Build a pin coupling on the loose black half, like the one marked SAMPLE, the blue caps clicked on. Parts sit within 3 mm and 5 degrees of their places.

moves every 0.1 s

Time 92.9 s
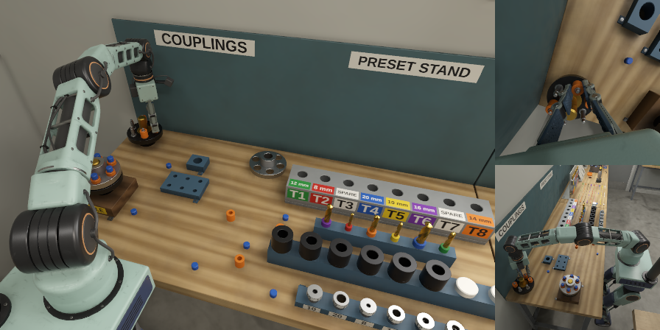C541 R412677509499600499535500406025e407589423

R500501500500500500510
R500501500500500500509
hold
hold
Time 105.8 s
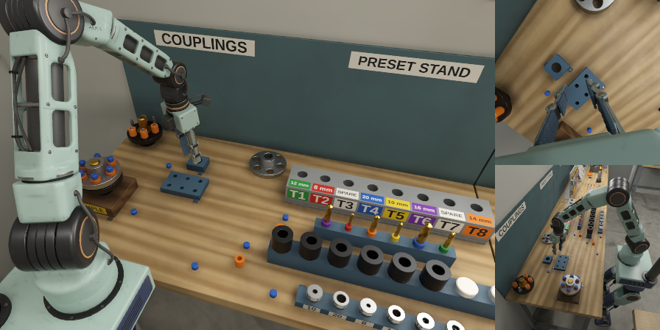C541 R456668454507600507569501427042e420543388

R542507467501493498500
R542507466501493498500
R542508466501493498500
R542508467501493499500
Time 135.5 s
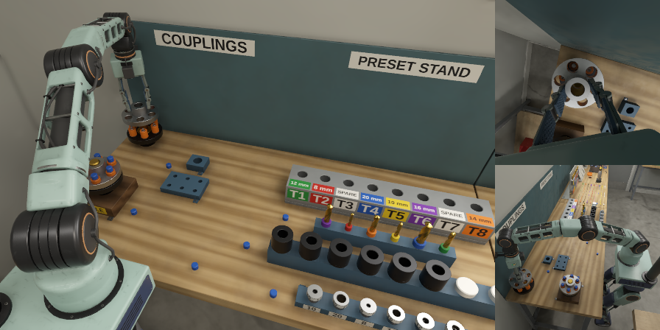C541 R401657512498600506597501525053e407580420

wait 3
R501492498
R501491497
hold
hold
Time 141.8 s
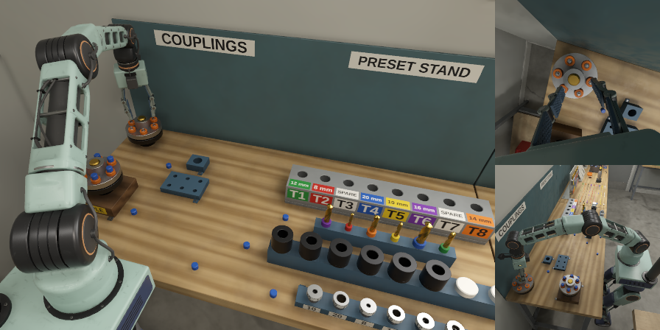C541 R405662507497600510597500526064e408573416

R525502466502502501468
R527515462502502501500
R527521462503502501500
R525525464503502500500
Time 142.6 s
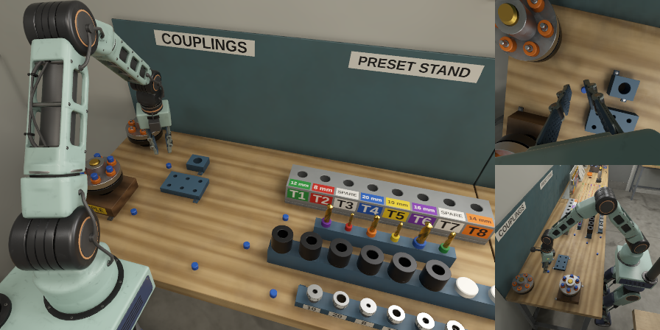C541 R426681478496598519598501519032e418553401

R511520484502501500500
R507516490
R505512494
R501506498
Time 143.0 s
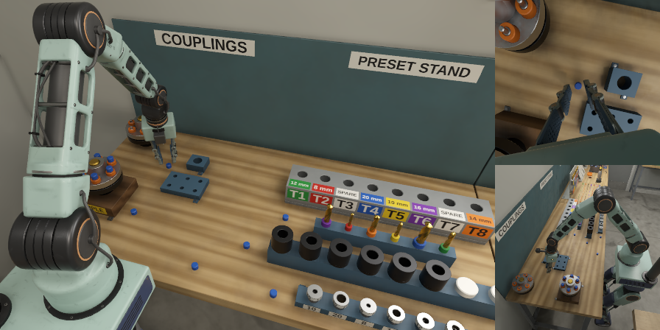C541 R429687474496598520598500519032e422553401

R500502499
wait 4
R500501501
hold
R500501501
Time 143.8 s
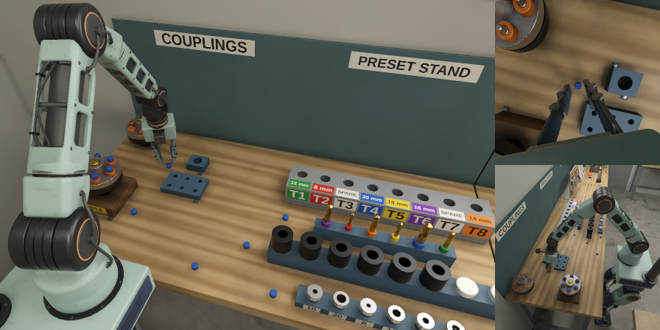C541 R429688474496598520598500519032e422554402

hold
hold
R500504500
R500508500
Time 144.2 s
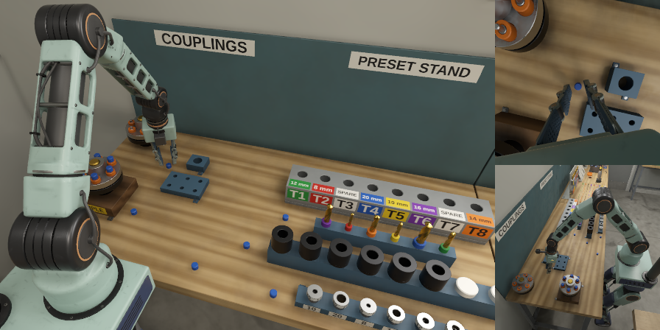C541 R429689474496598520598500519032e422554402

R500510500
R500509500
R500506500
R500503500
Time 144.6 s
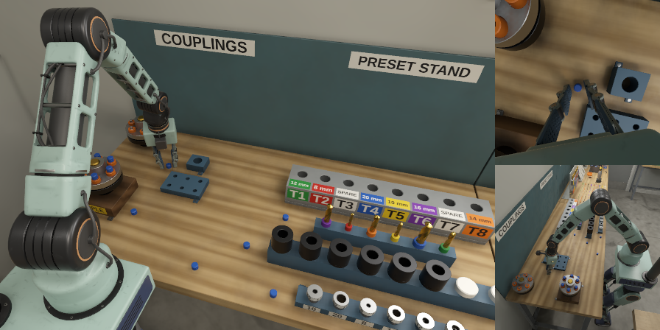C541 R429692474496598520598500519032e422556404

hold
hold
R500500500500501500468
hold
R500500500500500500500
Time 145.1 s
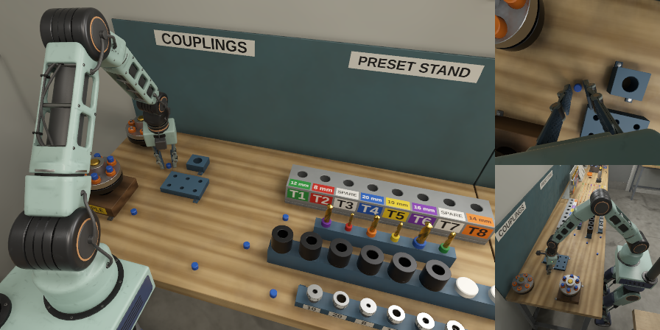C541 R429693474496598520598500518024e422556404

hold
hold
hold
R500499501
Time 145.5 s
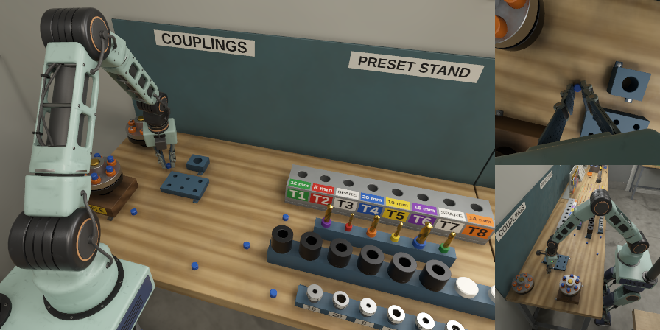C541 R429693474496598520598500518017e422556404

R499493502
R498486504
R494477510
R489471517
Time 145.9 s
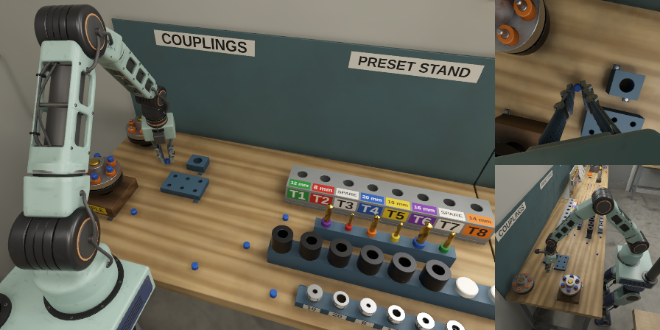C541 R427687476496598520598501518017e421554402

R483468525
R481469530
R479471533
R478473535
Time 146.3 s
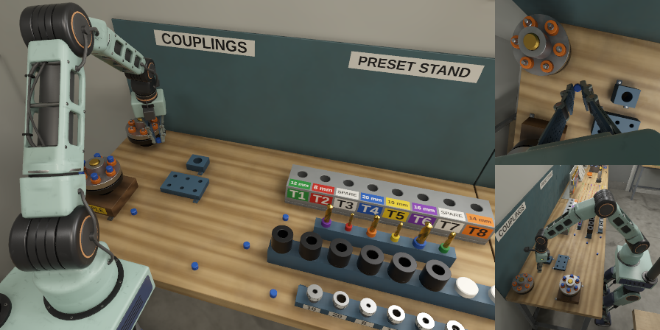C541 R419673489496598520598500518017e415555403

R477475537
R477479538
R476482540
R475486540
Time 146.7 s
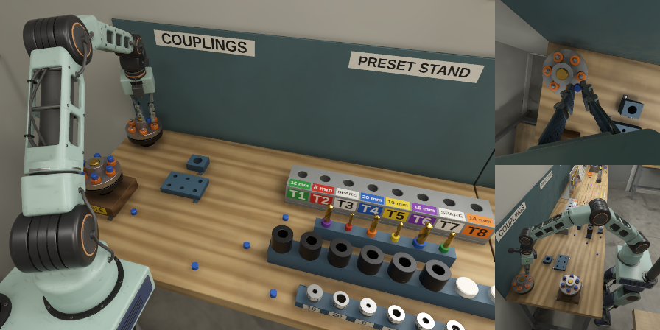C541 R409663505496598519598501518017e410563410

R476492539
R479500536
R484509526
R489515517
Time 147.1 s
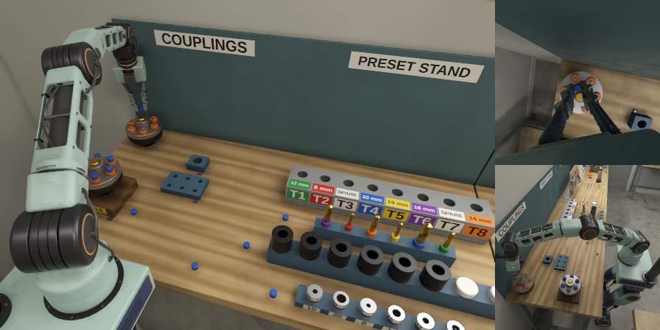C541 R400663520496598519598501518017e407580420

R495514509
R498511504
R500505501
hold
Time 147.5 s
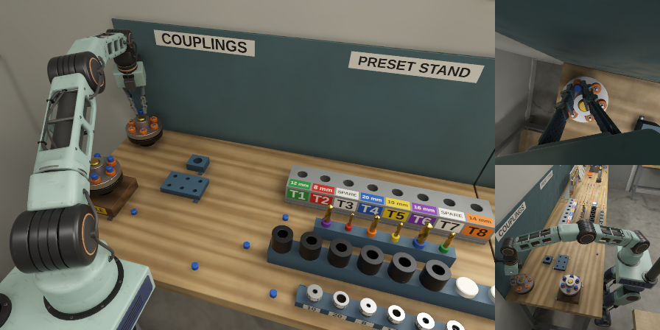C541 R398668522496598520598501518017e406585421

hold
hold
hold
R500501500
R500503500
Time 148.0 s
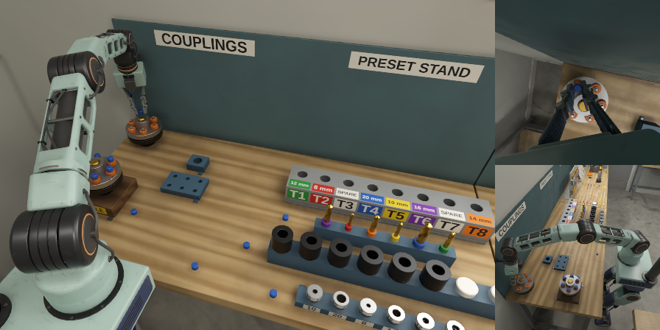C541 R398668522496598520598501518017e407584421

R500504500
R500504500
R500504500
R500505500
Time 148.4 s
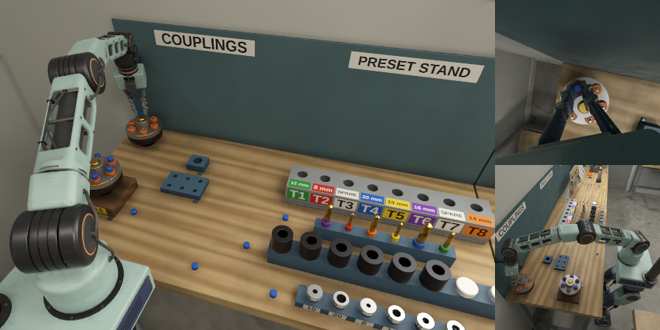C541 R398670522496598520598501518017e406585422

hold
hold
hold
hold
R500501500
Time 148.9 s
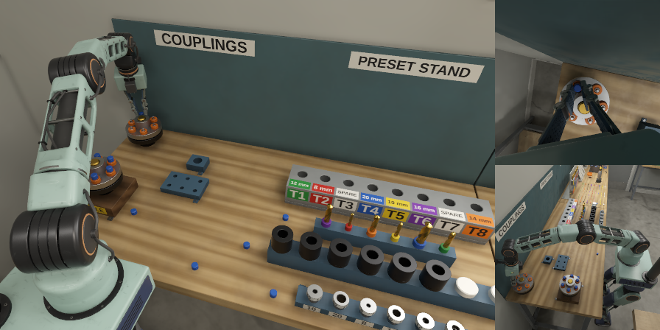C541 R398671522496598520598501518017e406585422

R500503500
R500505500
R499506500
R499508500
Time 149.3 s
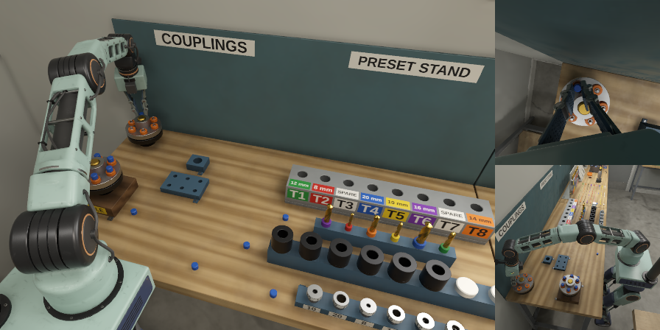C541 R398671522496598521598501518017e406586422

R499510500
R499512500
R499515500
R499517500
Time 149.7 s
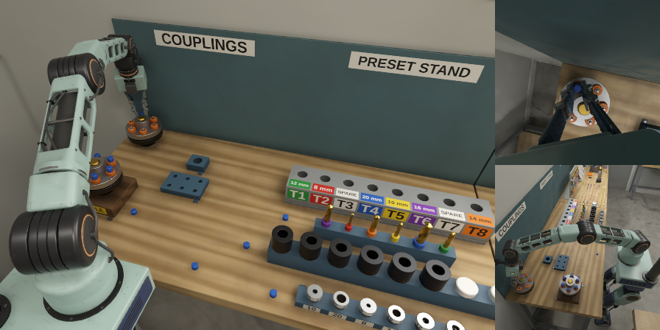C541 R398671522496598521598500518017e406586422

R499518500
R499520500
R499523500
R500503502499500500500
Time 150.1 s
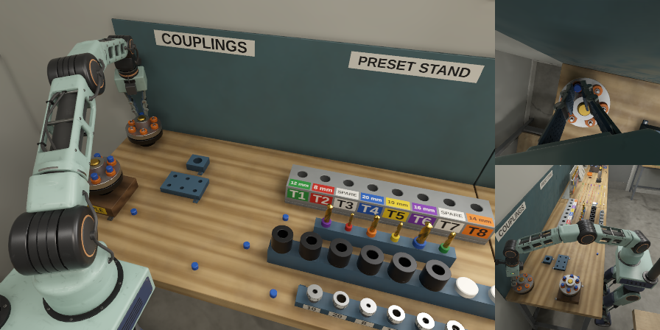C541 R398672522496597522598500518017e406586422

R499502501
hold
hold
hold
hold
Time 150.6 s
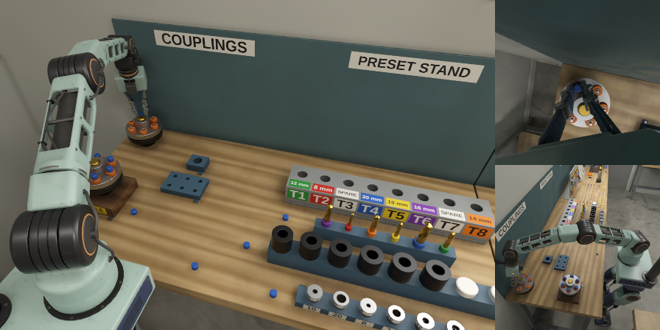C541 R398672522496598521598500518017e406585422

R500502499499500500510
R499502499499500500509
hold
hold
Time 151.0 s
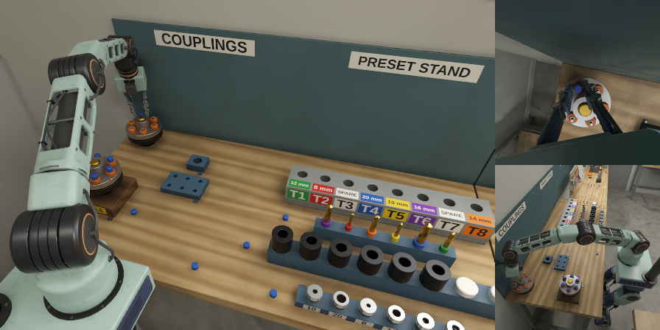C541 R398672522496598520598500518026e406586422

R501498500
R501491500
R500483499501499500500
R501474491500498500500
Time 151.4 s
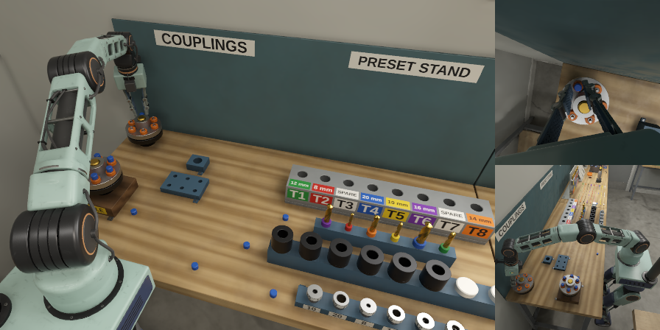C541 R398668522496598521598500519026e406584421

R502470479499497500500
R504473467498496500500
R505479457497494499506
R506484452497494499500
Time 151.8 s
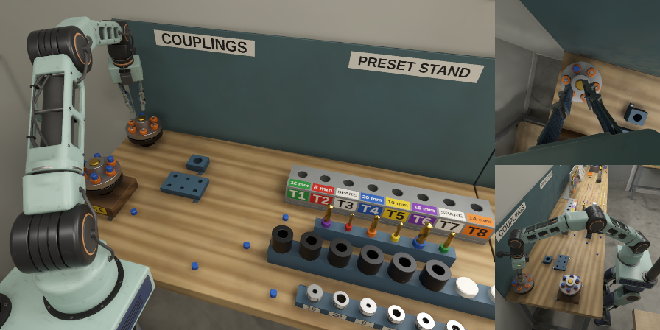C541 R400657509495598519597500525027e407565411

R506487450497494499500
R507490449497494499500
R506493449496494499500
R506495450496494499500
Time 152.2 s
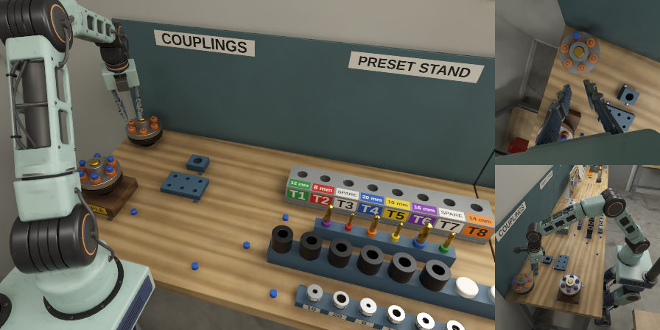C541 R403652487495599515594500534032e410548395

R507497449496494499500
R507499448496494499500
R507501449496494499500
R507504450497494499500
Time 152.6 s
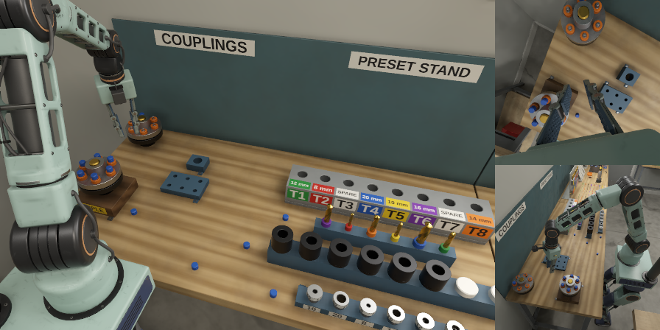C541 R406652464495599511591500543032e413538380

R506506450497494499500
R506509450496494499500
R506513451496494499500
R506518453497494499500
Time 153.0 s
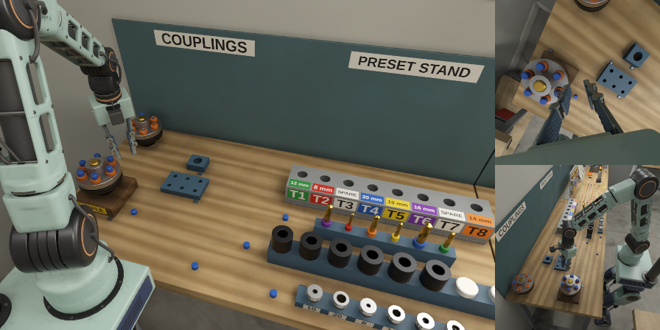C541 R409656442496600507586500551032e415533367

R506523456497494498500
R505531461497494498500
R503538468497494499500
R503542478497494499500
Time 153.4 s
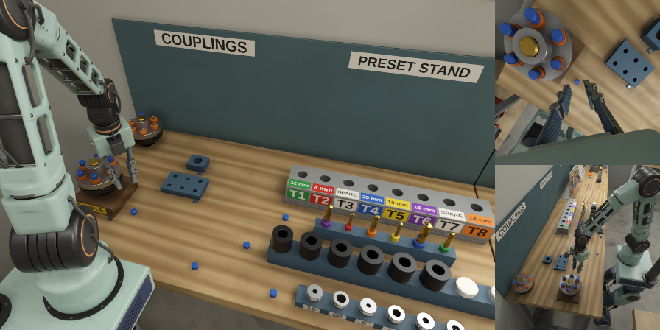C541 R411669424498600503581500559032e416532365

R502541489497494498500
R500536496498495498500
R499529499499496499500e493513528
R500520499
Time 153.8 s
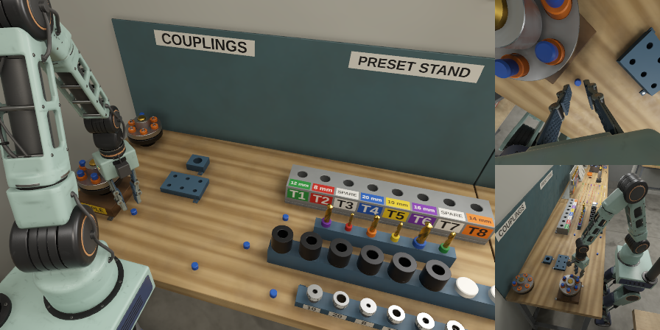C541 R411685421500600500576500565032e413538379

R500512500
R501506500
hold
hold
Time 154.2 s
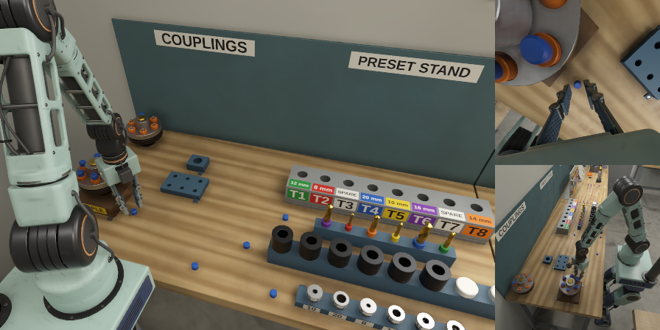C541 R412688421500600500576500565032e413539382

hold
R500503500
R500508500
R500510500
R500509500
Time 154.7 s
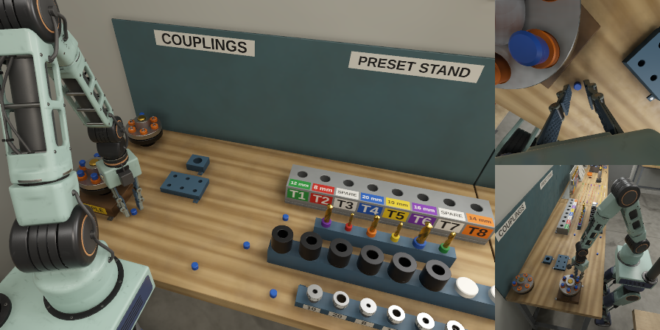C541 R412691421500600500576500565032e413541385

R500506500
R500503501
hold
R500500500
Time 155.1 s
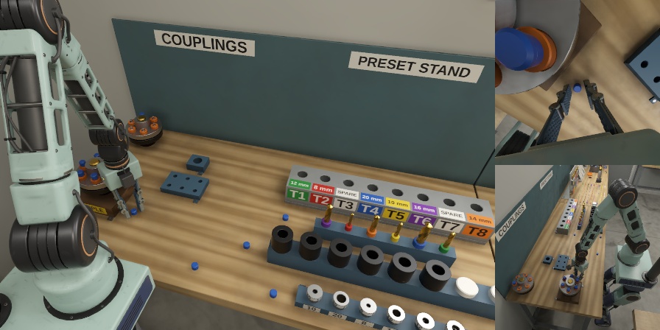C541 R412693422500600500576500565032e413542387

R500500499500500500468
hold
hold
hold
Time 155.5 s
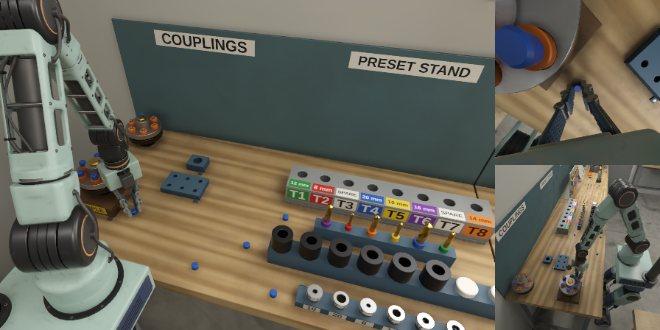C541 R412693421500600500576500565017e413542386

hold
hold
R500499500
R500492500
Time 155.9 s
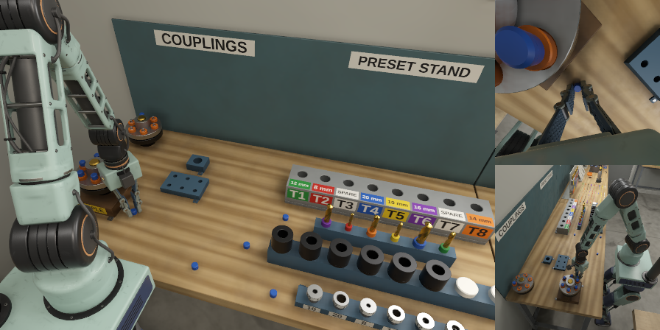C541 R412692421500600500576500565016e413542386

R500483500
R500471501500501500500
R500460504
R499455512499502500500
